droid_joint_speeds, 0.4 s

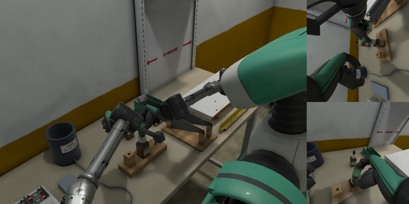R joints 79 34 -77 124 30 -109 131, 493 -56 159, 39 26 -88, 66 -75 7, 23, tips 15 28 125, 24 65 125, 7 66 125, -10 41 61, -22 40 56. L joints 110 56 -94 127 64 -58 10, 493 95 208, 44 23 -87, -49 87 -1, 40, tips 15 -19 124, 24 -74 125, 7 -74 125, -10 -40 66, -21 -39 59. Torso joints 238. Base. Camera 13 514 767, 50 -66 -56, -81 -58 -3

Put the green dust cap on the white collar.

[-0.05, 0.01, -0.04, -0.01, -0.07, 0.04, 0.02, 0.91, 0.000, 0.000, 0.000, 0.000, 0.000, 0.000, 0.000, 0.000, 0.000, 0.000, 0.000, 0.000, 0.000, 0.000, 0.000, 0.00, 0.00, 0.00, 0.00, 0.00, 0.00, 0.00, 0.59, 0.000, 0.000, 0.000, 0.000, 0.000, 0.000, 0.000, 0.000, 0.000, 0.000, 0.000, 0.000, 0.000, 0.000, 0.000, 0.000, 0.000, 0.000, 0.000]
